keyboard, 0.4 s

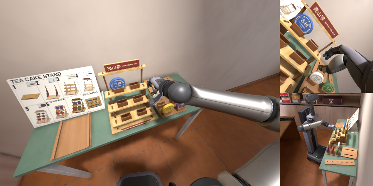R 58 332 359, -15 91 38, -32 -41 86, 28, tips 13 19 105, 20 60 105, 6 59 105, -9 34 55. Base. Head -5 45. Camera 559, 0 71 71, 100 0 0

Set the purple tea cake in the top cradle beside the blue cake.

> d71 f31 w4
